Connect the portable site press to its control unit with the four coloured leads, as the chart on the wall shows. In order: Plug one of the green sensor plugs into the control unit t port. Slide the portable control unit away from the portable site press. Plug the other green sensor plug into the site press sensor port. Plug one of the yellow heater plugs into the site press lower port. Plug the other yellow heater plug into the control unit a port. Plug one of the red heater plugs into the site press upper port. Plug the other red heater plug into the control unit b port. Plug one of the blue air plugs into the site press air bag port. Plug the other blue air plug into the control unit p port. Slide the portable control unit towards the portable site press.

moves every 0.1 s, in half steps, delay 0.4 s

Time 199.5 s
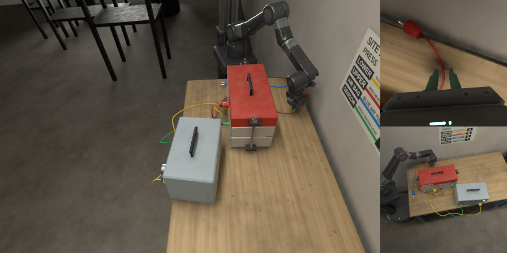C547 R624735482525596511538500407024e595628553

R498498502500500500476
hold
hold
hold
hold
hold
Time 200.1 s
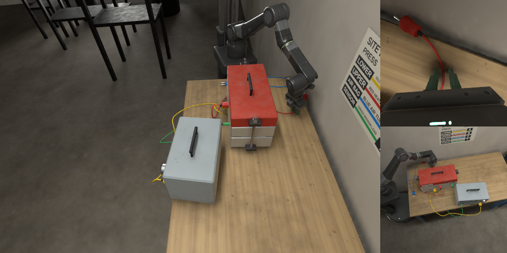C547 R624738482525596511538500407016e595629552

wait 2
R496480501
R494460501498502500500
R490440500498504500500
R488432500500506500500
R484426497500512500500
R481426494502518500500
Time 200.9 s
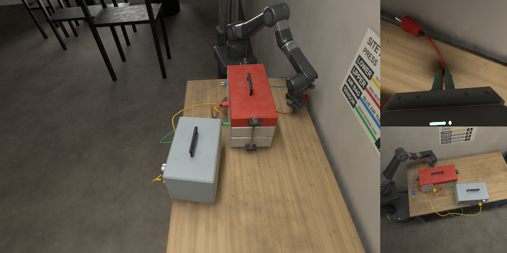C547 R624735482525596510538500407005e594626554

R477428491500526500500
R476430489500530500500
R474430489500534498500
R474432487500538498500
R476440485500540500500
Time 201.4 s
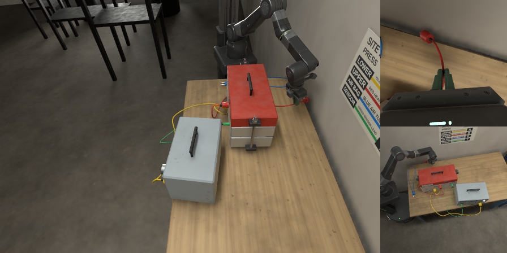C547 R620717481526596507527500404005e590617559

R479450484500542500500
R479462482500546500500
R482470478500548500500
R488484477500552500500
R490494476500556502500
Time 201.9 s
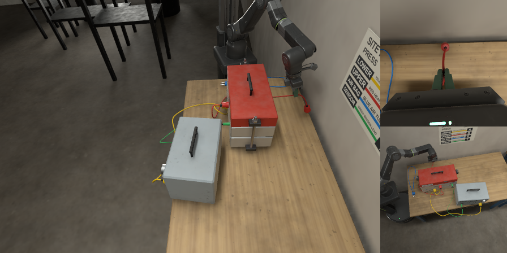C547 R613700477528596498492500400005e585609565

R491500474498558502500
R491504474498558500500
R490504476500558500500
R490504476500558500500
R491504474498558500500
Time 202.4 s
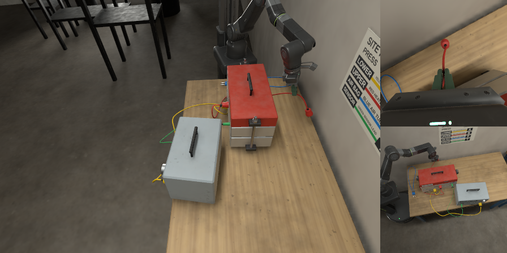C547 R610695470523596486446500416005e584608566

R490506476498556500500
R492504480498550500500
R494502487500538500500
R497500493500520500500
hold
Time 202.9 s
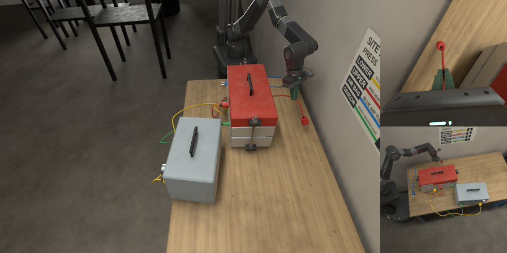C547 R607697463512596475411500455005e587611564

R498496502
R498496502500500500500
hold
hold
hold
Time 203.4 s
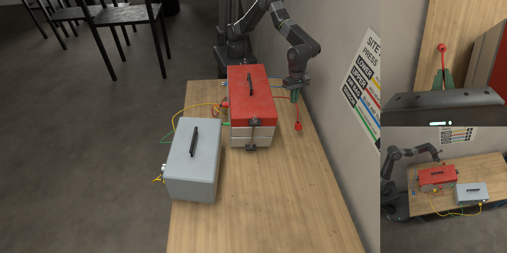C547 R606698460506596473403500477005e588612563

hold
hold
hold
hold
hold
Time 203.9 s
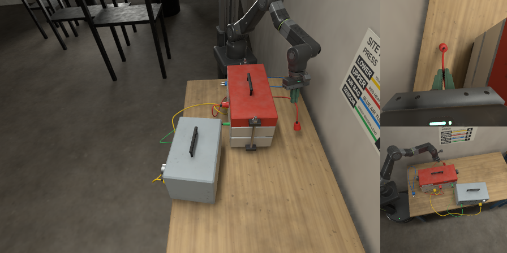C547 R606698460506596473403500477005e588612563

hold
hold
hold
hold
hold
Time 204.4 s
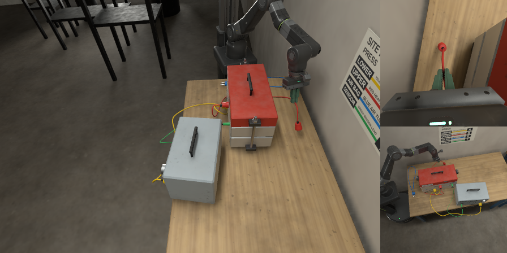C547 R606698460506596473403500477005e588612563

hold
hold
hold
hold
R497512506500502500500
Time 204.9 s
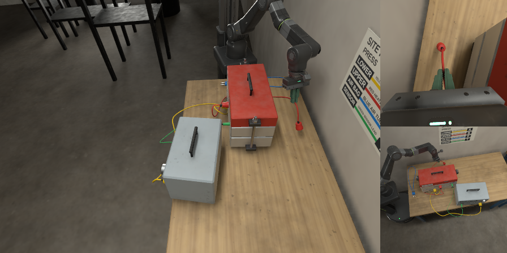C547 R606697460506596473403500477005e588612563

R496530509
R496544511
R494552511498502500500
R491556513
R491558515500502500500
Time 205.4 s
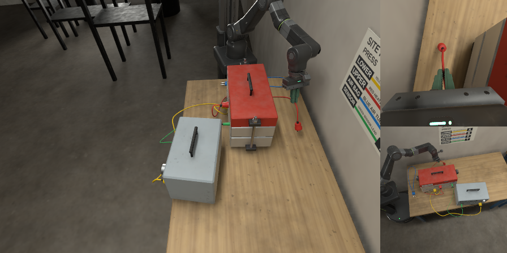C547 R606700461506596473403500478005e588613563

R493558515
R493556513500502500500
R493556513
R493558515500502500500
R493556515
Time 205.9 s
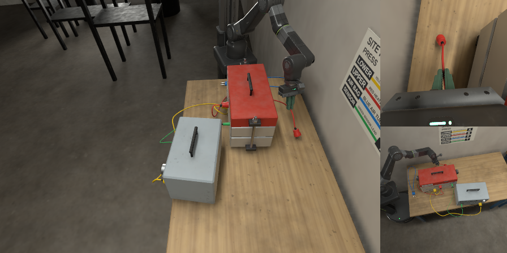C547 R604714464506596473402500479005e589615560

R495554513
R496548511
R496536507
R497518506
hold
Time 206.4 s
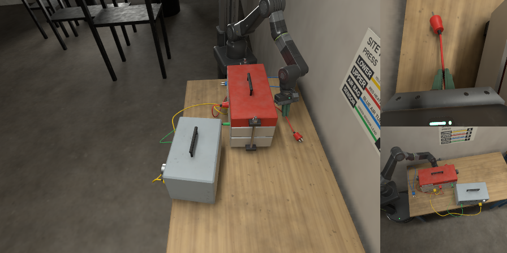C547 R603730467505596473402500480005e590620557

hold
hold
R500498502
hold
hold
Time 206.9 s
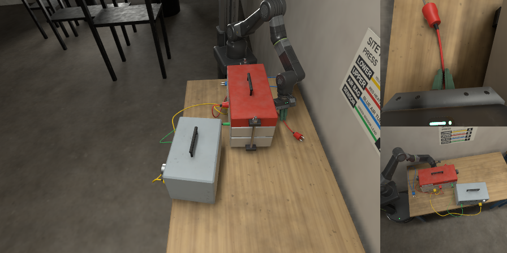C547 R602737468505596473402500480005e591622555

hold
R498498512
R495498524
R493498533
R493498537
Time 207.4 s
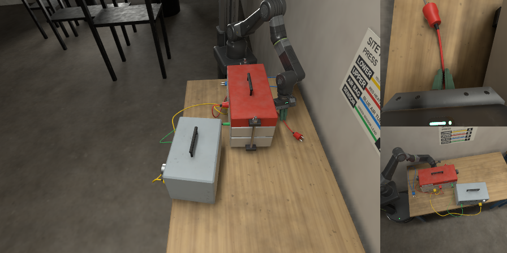C547 R602737468505596473402500480005e591622555

R493498535
R494498529500502500519
R497498518
hold
hold
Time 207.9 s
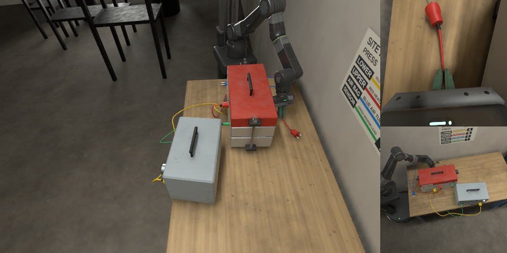C547 R601737475505596473402500480005e590617559

hold
hold
R498496502500500500512
R498478500
R500458498
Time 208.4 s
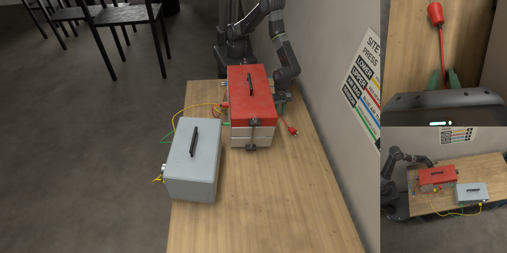C547 R601737478505596473402500481024e590616560

R503448486500498498500
R506452469501498496500
R509466445501500494500
R512480429502500492500
R513488421502498490500
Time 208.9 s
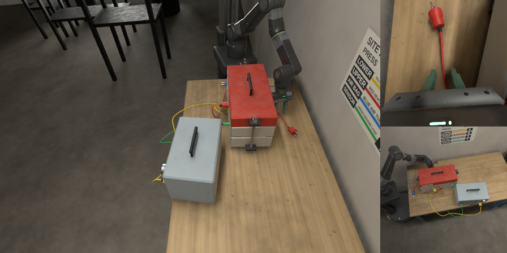C547 R601731477505596473402500481036e589613562

R513488421502498490500
R511486421502500490500
R513486423502500490500
R511490435500498492500
R508492451499498494500
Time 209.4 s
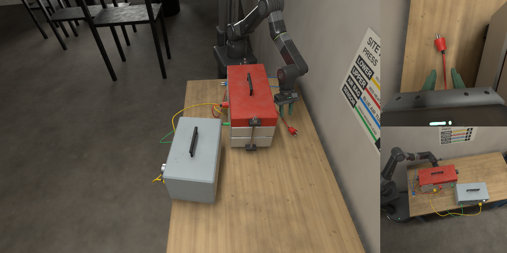C547 R604724460512596475402507480036e588623554

R505492473
R502496492
hold
hold
R501504504492498500500
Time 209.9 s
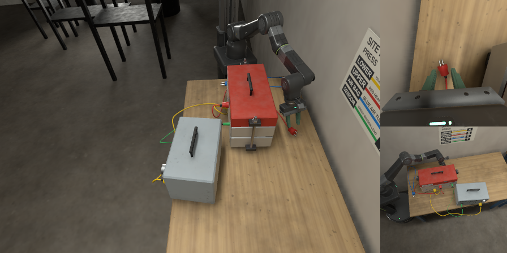C547 R607722442518595476403514479036e587637545

R501510506484494501500
R500514510475492503500
R500516512471490502500
R501518515469488504500
R500518512467488504500
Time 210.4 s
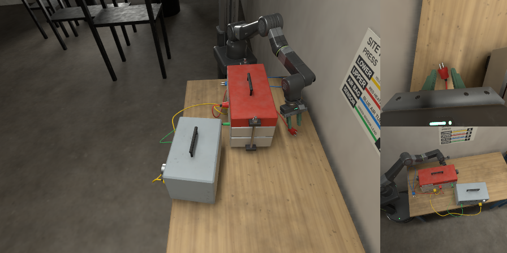C547 R607723442519594473403513477036e587634546

R502518513467490504500
R502520513469490502500
R502524511477492502500
R498528508485496501500
R499528504
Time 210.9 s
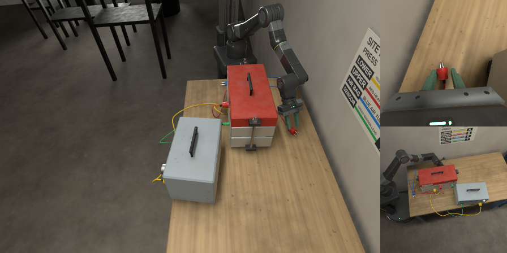C547 R607728445520584450406502466036e588626552

R500524502
R500514502
hold
hold
R498498502500500500464
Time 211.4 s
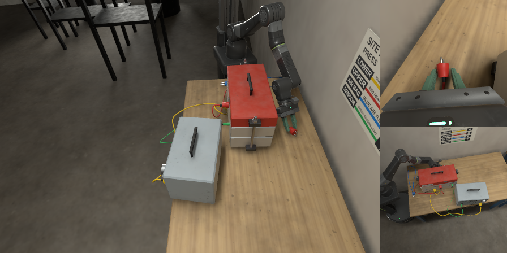C547 R608735447521576439408495462036e590628551

hold
hold
hold
hold
hold
hold
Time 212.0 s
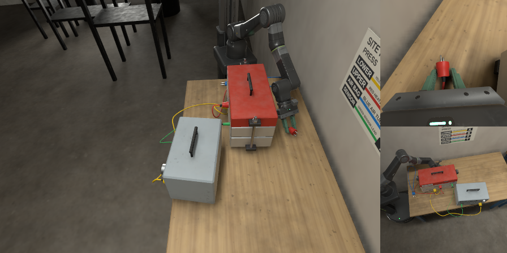C547 R607736447521576439408495462030e590628551

hold
R500468502
R501436504
R502410521500498502500
R502402541503498507500
R503398558504498509500
R505404568504498509500
R506408575504498509500
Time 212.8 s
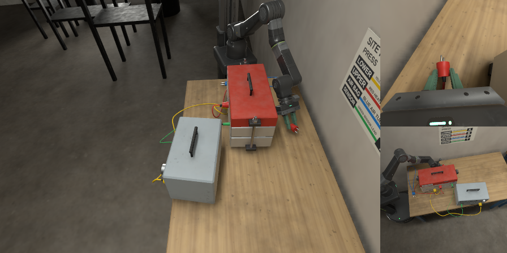C547 R608725448521576439408494461030e589621555

R505408576506496511500
R505410578504494511500
R502414582502490511500
R501418588502486511500
R501420590500484512500
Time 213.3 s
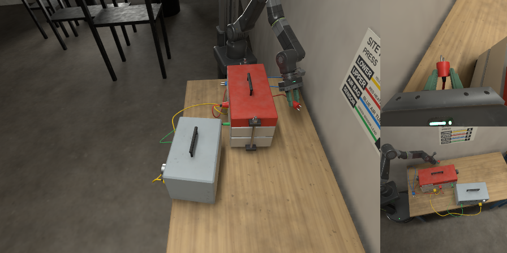C547 R609700466516580442410488459030e586601575

R500422592500482512500
R500424592498482512500
R498424591498482512500
R498426593498480512500
R496428595498474512500
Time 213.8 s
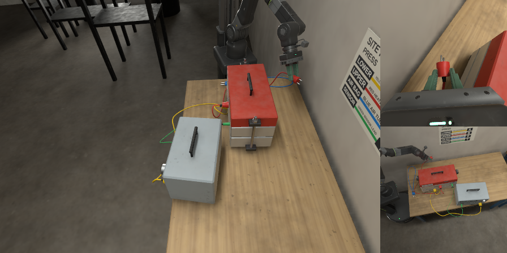C547 R610678489514582444417479448030e580586600

R489430596498468512500
R481436598498458512500
R475440599498450510500
R468444600496442509500
R466448599496440511500
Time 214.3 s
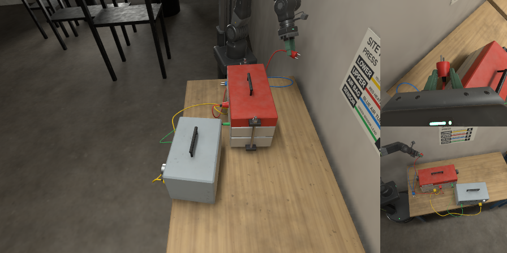C547 R609658514517582445433468432030e568578627

R471456586496446509500
R479466567496458507500
R489480535499476504500
hold
R502500498
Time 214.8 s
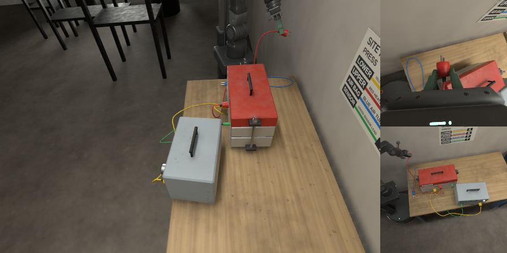C547 R601644540534582454476461411030e553579653

hold
R500500500
hold
B499497500
B497490500
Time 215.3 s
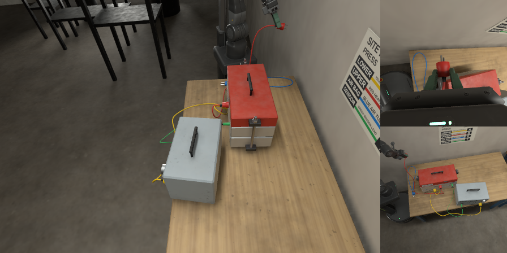C547 R600642545537583458486460409030e551580657

B495481500
B492472500
B490464500
B487457500
B486450501
B484445501
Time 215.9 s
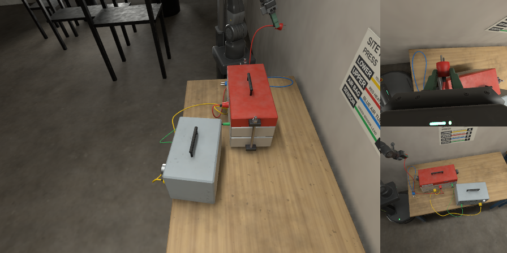C547 R595642545537583458486460409030e543580657

B483440500
B482436500
B481434500
B480433500
B480432500
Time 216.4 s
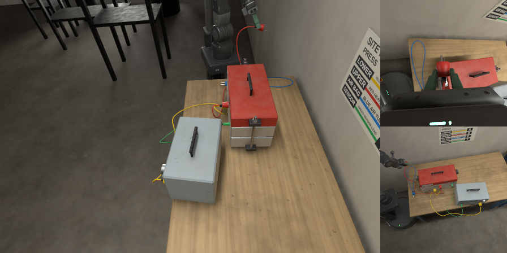C547 R568642547537583458487460409030e515580660

B481433501
B482435501
B483438500
B483442500
B485447500
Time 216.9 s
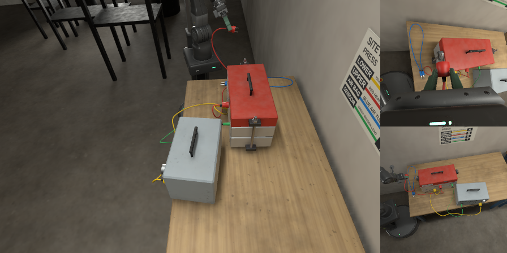C547 R530642551538583458487460409030e478580663

B487454500
B489461500
B491468501
B493476501
B495485500
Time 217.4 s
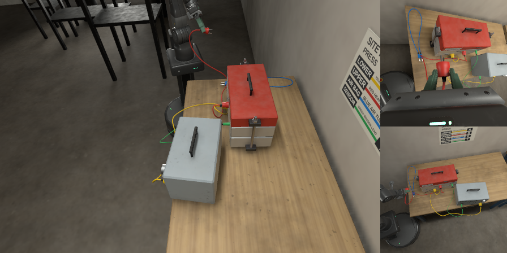C547 R498642554538582458487460409030e447580666

B498493500
B503494500
B509486500
B515474500
B521464500
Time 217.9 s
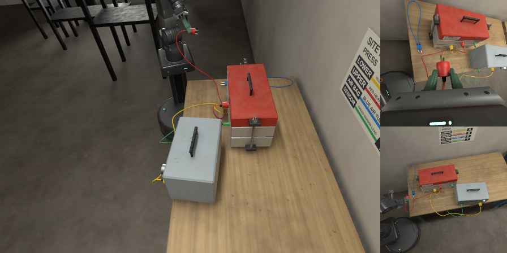C547 R484642555538582458487460409030e435580667

B525456500
B529450500
B531445500
B533444500
B532445501
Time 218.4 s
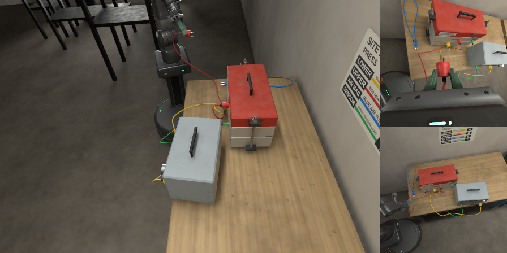C547 R474642546538582458487460409030e422580656

B530449501
B526455500
B522462500
B516471500
B510482500
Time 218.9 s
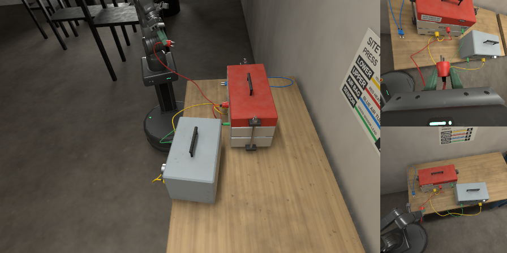C547 R449642523538583458487460409030e397580634

B505493500
B509497500
B522495500
B537491500
B548488500
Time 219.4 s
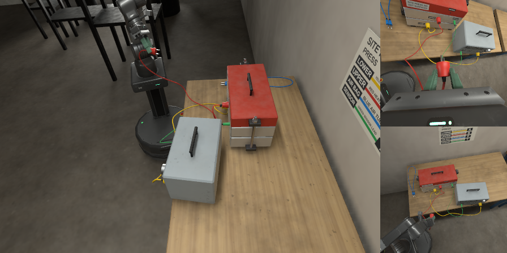C547 R434642511538582458487460409030e385580623

B554486501
B556485501
B554485500
B548487500
B537491500
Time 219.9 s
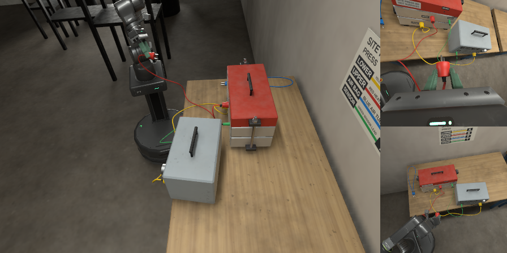C547 R434642494538583458487460409030e385580603

B523494500
B509498500
hold
hold
hold
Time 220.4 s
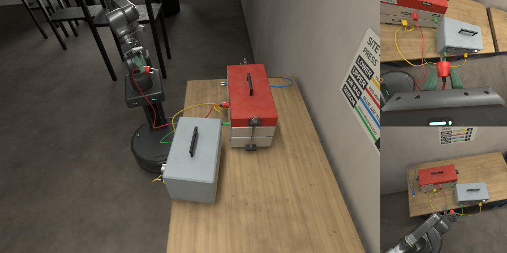C547 R433642468538583458487460409030e383580580

hold
hold
hold
hold
hold
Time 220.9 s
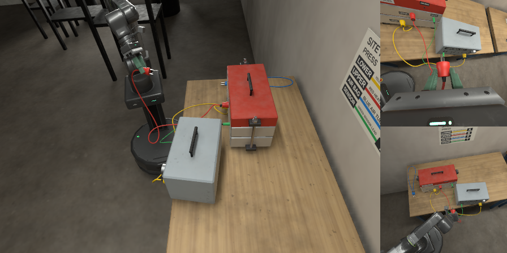C547 R433642468538582458487460409030e383580580

hold
hold
hold
hold
hold
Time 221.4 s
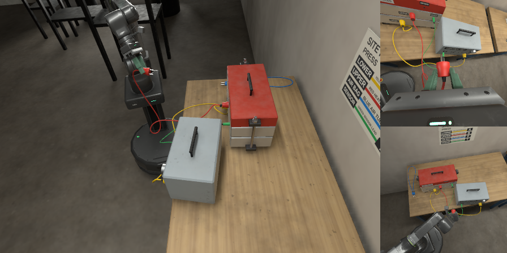C547 R433642467538582458487460409030e383580580

hold
hold
hold
hold
hold
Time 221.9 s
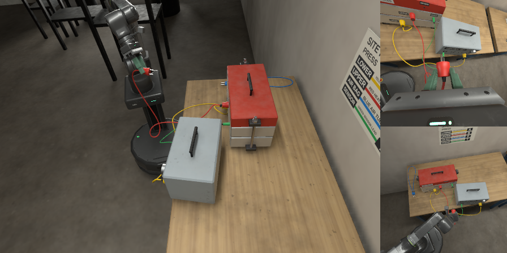C547 R433642467538582458487460409030e383580580

hold
hold
hold
hold
hold
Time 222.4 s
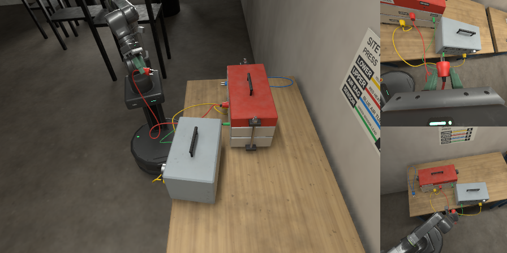C547 R433642467538582458487460409030e383580580

hold
hold
hold
hold
hold
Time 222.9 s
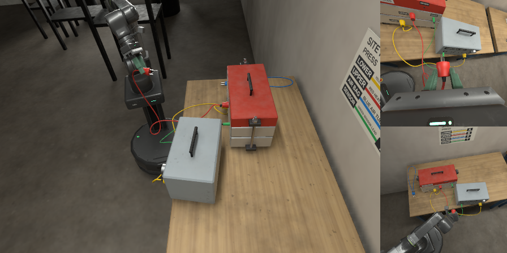C547 R433642467538583458487460409030e383580580

hold
hold
hold
hold
hold
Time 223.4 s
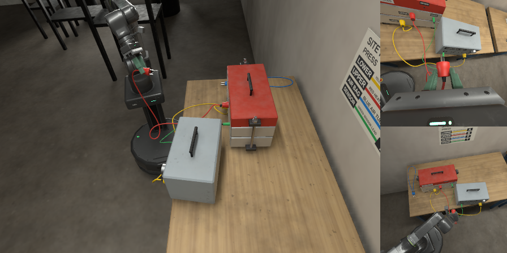C547 R433642467538582458487460409030e383580580

hold
hold
hold
hold
hold
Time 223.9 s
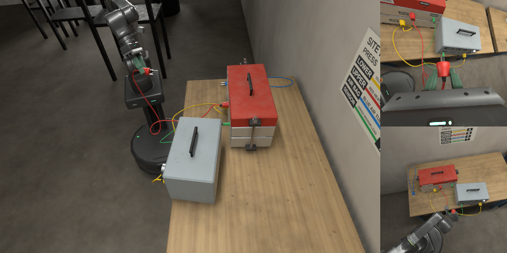C547 R433642468538583458487460409030e383580580

hold
hold
hold
hold
hold
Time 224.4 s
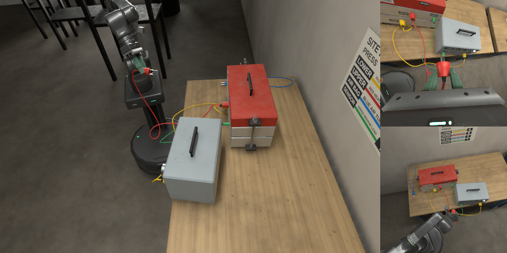C547 R433642467538583458487460409030e383580580

hold
hold
hold
hold
hold
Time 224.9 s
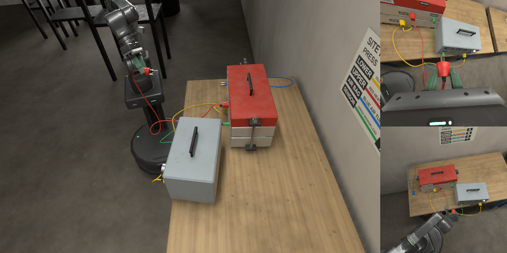C547 R433642467538583458487460409030e383580580

hold
hold
hold
hold
hold
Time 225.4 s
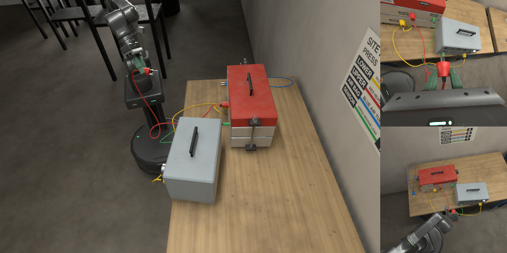C547 R433642467538583458487460409030e383580580

hold
hold
hold
hold
hold
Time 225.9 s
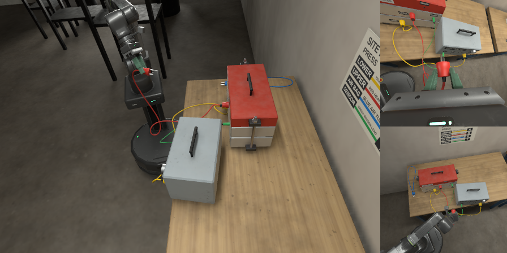C547 R433642467538583458487460409030e383580580

hold
hold
hold
hold
hold
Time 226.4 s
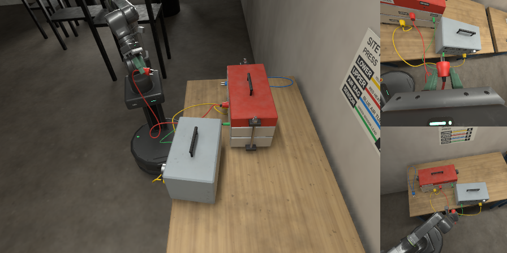C547 R433642467538583458487460409030e383580580

hold
hold
hold
hold
hold
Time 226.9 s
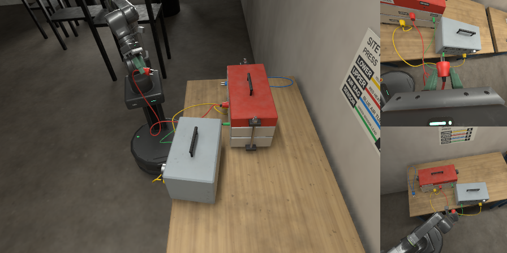C547 R433642467538582458487460409030e383580580

hold
hold
hold
hold
hold
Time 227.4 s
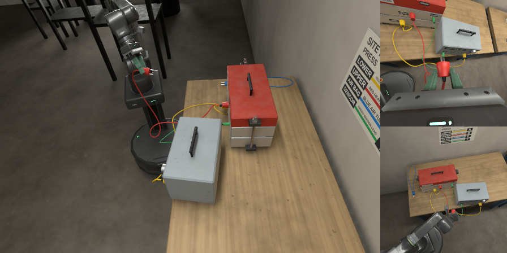C547 R433642467538583458487460409030e383580580

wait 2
R492522480493502503500
R484548456484506507500
R478572436478508508500
R472584425474508507500
R469590420472506507500
R469590420472506507500
